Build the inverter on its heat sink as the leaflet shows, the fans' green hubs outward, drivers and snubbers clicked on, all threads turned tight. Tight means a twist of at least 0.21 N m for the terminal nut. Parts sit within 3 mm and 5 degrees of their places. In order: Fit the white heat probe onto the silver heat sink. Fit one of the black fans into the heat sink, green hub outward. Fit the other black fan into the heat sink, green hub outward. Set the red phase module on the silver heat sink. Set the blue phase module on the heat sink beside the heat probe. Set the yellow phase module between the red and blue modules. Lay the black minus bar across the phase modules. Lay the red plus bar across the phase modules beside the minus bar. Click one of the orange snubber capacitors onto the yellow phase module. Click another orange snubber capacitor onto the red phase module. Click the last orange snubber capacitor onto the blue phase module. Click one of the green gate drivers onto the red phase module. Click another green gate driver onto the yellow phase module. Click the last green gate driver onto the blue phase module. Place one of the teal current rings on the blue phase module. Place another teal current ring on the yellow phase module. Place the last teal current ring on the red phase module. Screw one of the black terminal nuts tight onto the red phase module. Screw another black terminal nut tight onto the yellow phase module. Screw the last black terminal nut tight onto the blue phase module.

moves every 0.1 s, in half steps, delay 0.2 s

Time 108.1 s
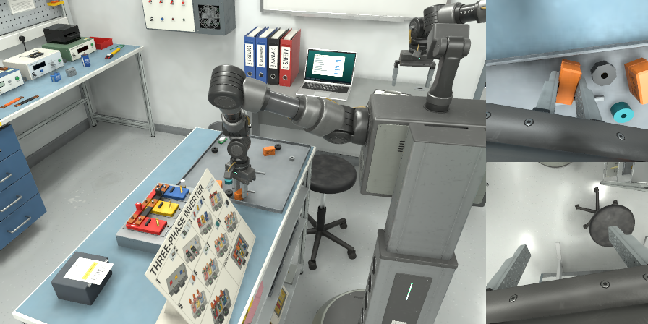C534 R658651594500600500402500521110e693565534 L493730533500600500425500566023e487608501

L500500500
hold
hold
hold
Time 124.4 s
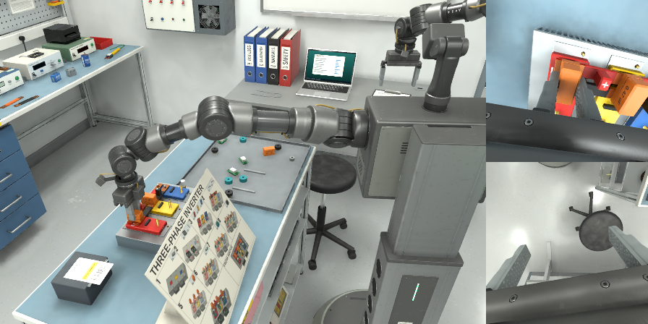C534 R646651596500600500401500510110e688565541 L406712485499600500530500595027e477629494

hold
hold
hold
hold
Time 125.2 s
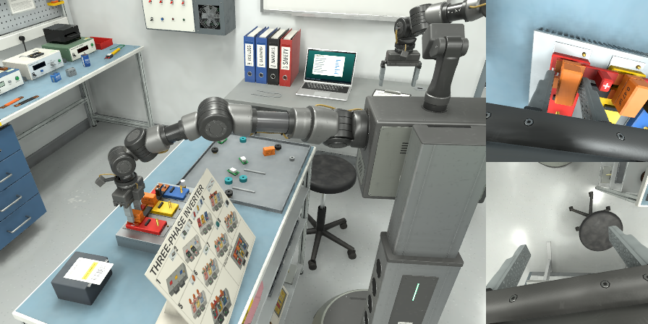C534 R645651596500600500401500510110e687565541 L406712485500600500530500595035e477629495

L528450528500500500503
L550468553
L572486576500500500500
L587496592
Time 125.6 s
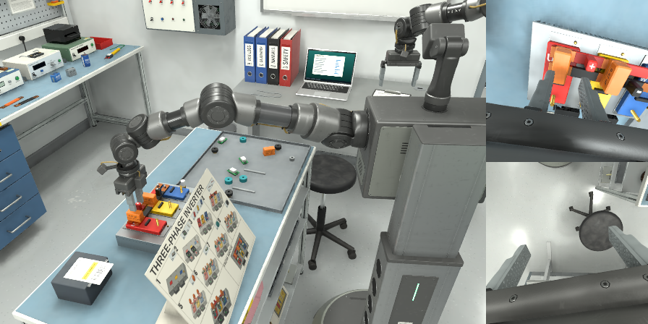C534 R645651596500600500401500510110e687565541 L412702490499600499530501595038e481615495

L591498596
L594502599
L593504597
L591506598
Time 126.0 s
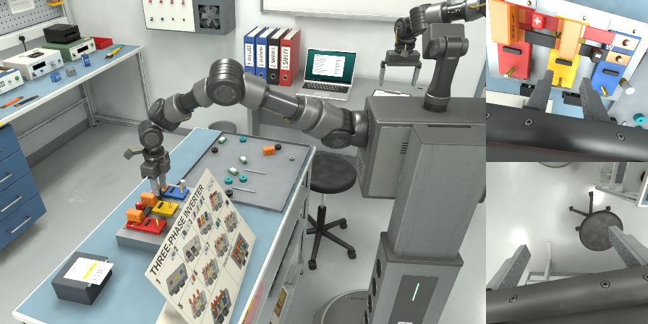C534 R645651596500600500401500510110e687565541 L427701507499600499530501595038e487602496

L593508597
L591508596
L591510596
L591512596500496500500
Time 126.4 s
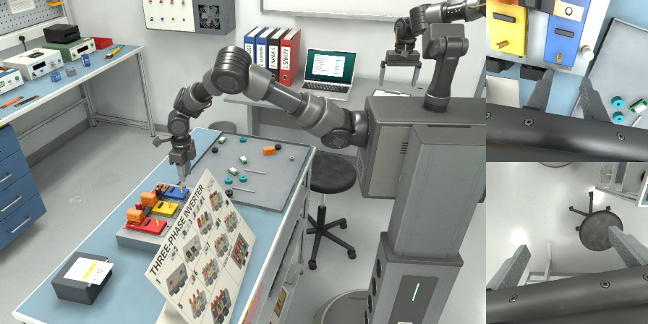C534 R645651596500600500401500510110e687565541 L446703527499600499530501595038e491595498

L593514597500490500500
L591516598502484498500
L591516598502482498500
L591518596500478498500
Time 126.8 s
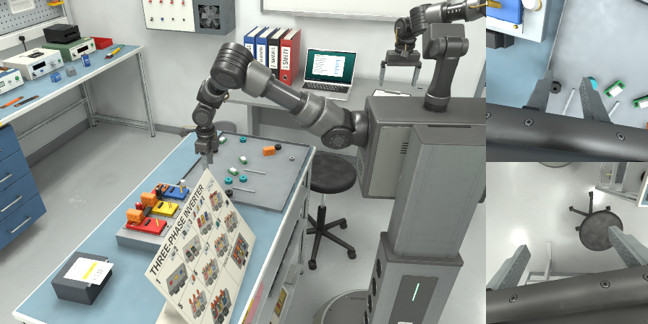C534 R645651596500600500401500510110e687565541 L465705547499600499526501597038e491594505

L591520596500476500500
L591522596500474500500
L593522597502474500500
L591522598502472500500
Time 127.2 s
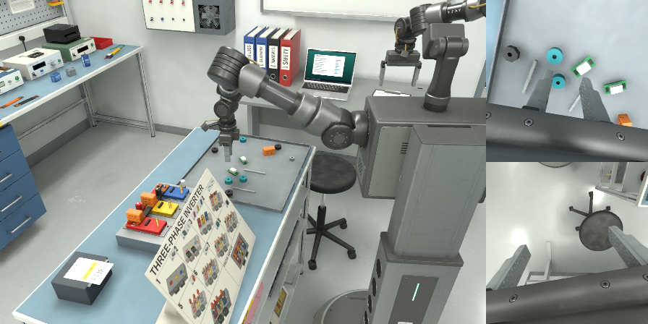C534 R645651596500600500401500510110e687565541 L483709567499600499510501599038e488600516

L589524596502472500500e518526605
L589526596502474500500e537512616
L591526596502476500500
L589526594502480498500
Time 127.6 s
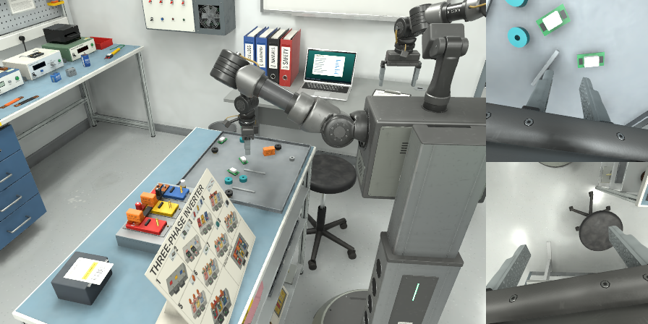C534 R645651596500600500401500510110e687565541 L502714586499600499490501600038e488608536

L584524587502484498500
L565520569502488498500
L546514548502492498500
L524506525
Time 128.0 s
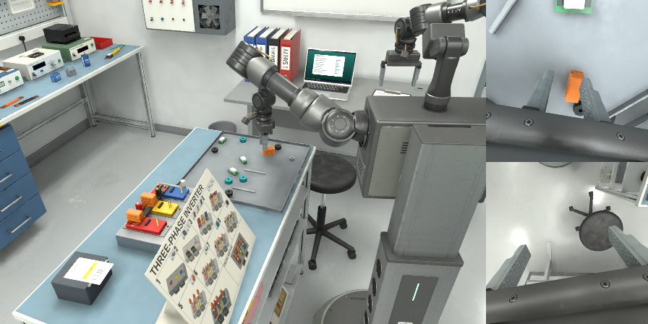C534 R646651596500600500401500510110e687565541 L520720606499600498476501597038e503609563

hold
L500498502
hold
hold
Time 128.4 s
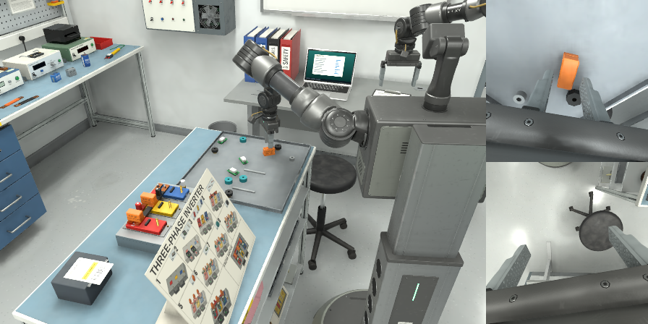C534 R645651596500600500401500510110e687565541 L523721609500600499474501597038e505610566

L500518500
L502538500
L502546500
L500538502500500500462
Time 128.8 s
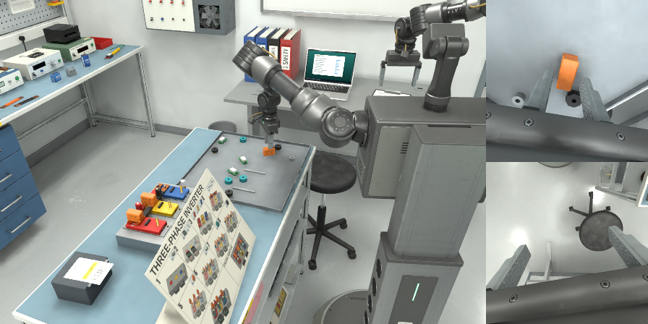C534 R646651596500600500401500510110e687565541 L523724609500600499474501597038e505611567

L500524502
L502510500
hold
hold
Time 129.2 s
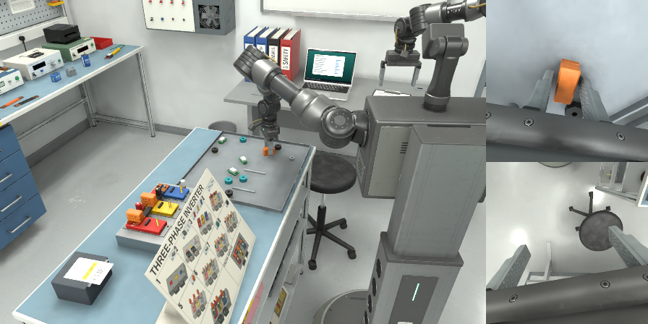C534 R645651596500600500401500510110e688565541 L523731609500600499474501597030e506616570

hold
hold
hold
L495478497
L486458490
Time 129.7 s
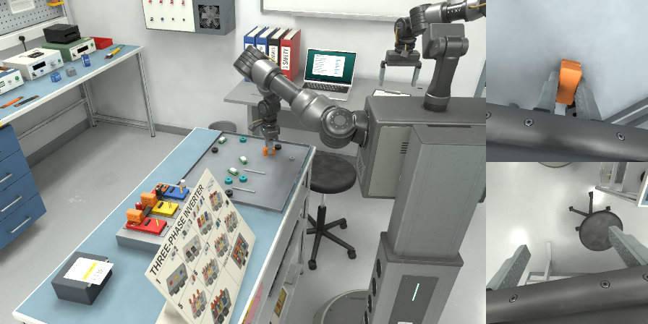C534 R645651596500600500401500510110e687565541 L523731609500600499474501597023e506616570

L466448473
L440454452
L420460435
L406466427
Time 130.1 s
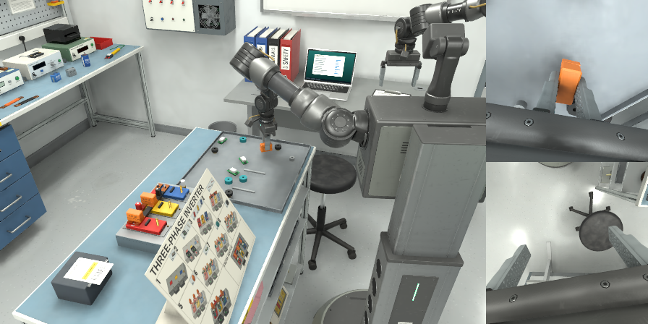C534 R646651596500600500401500510110e688565541 L517722604500600499474501597023e500611560

L402468424
L399470422
L401474422e465498400
L401476420e479488410
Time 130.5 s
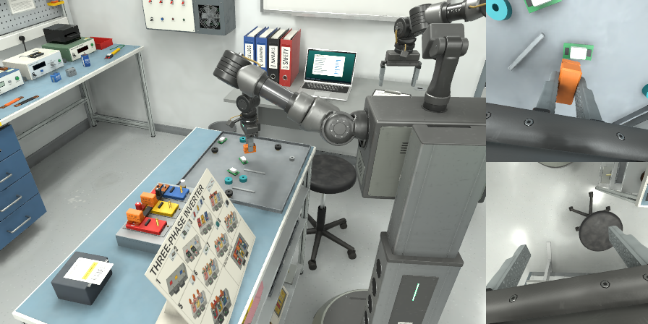C534 R645651596500600500401500510110e688565541 L500716591501600500474501597023e490610544

L399478420498502502500e490476419
L399478420498504502500e498472432
L395480419498512502500e505470441
L395480421500520502500e509470450
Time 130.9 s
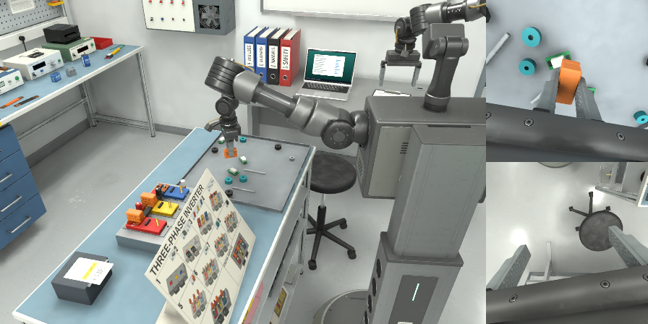C534 R645651596500600500401500510110e688565541 L480711575501600499476501597023e484609524

L397482420500526502500
L399482420500530502500
L399484420500532502500
L399484422500532500500
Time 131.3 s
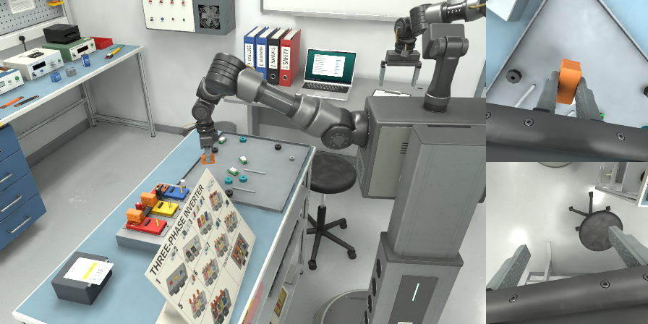C534 R645651596500600500401500510110e688565541 L458707558500600499490501600023e486603514

L399486422500532500500
L399492422498532502500
L404504425498528502500
L413512432500524502500
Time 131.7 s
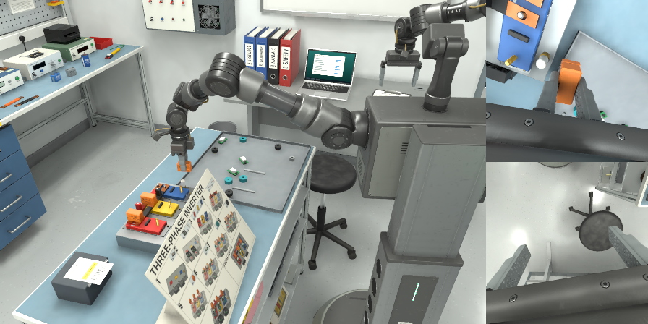C534 R645651596500600500401500510110e688565541 L435705540500600500516500599023e485603510

L431516446500518502500
L452514463500510502500
L477508481
L495502495500502500500
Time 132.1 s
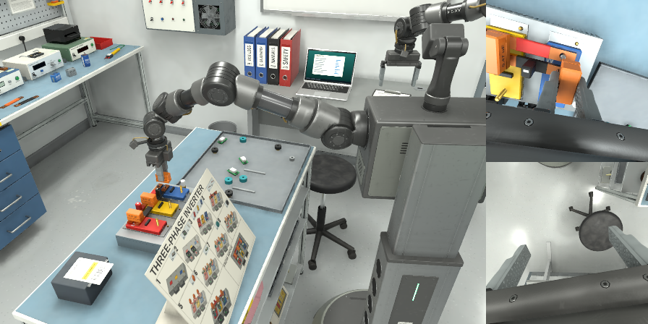C534 R645651596500600500401500510110e688565541 L420707529500600500529500596023e482611511

hold
hold
L500498500
L500502500
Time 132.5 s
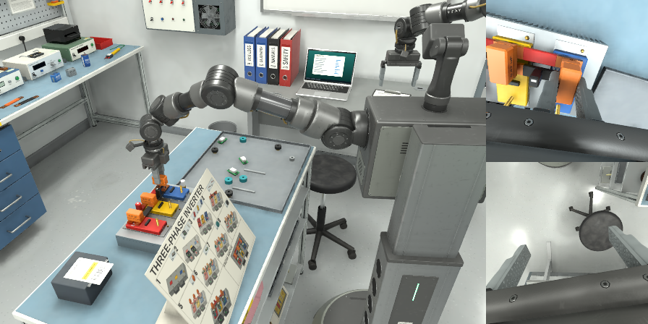C534 R646651596500600500401500510110e688565541 L420708528500600500530501595023e481612511

L502506502
L504510501
L504514501
L502520500
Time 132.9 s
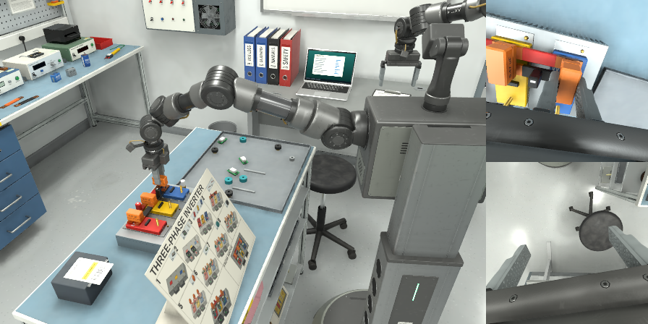C534 R645651596500600500401500510110e687565541 L420709528500600500530501596023e481612511

L500522500
L500524500
L500522500
L502524500
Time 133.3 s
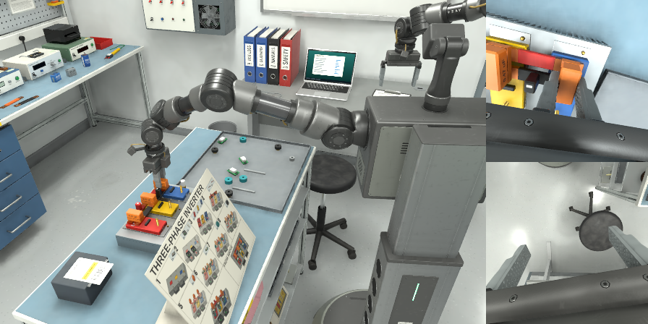C534 R645651596500600500401500510110e687565541 L420712528500600500530500596023e481614511

hold
hold
L502526502
hold
L502522502
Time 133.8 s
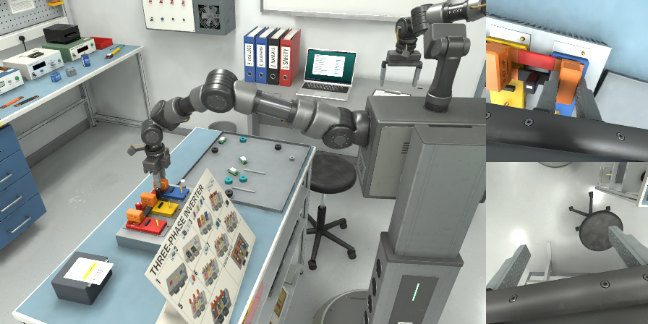C534 R646651596500600500401500510110e687565541 L420712528499600500530500596023e480615511

L502512502
L502500502
L502494502
hold
L500492500
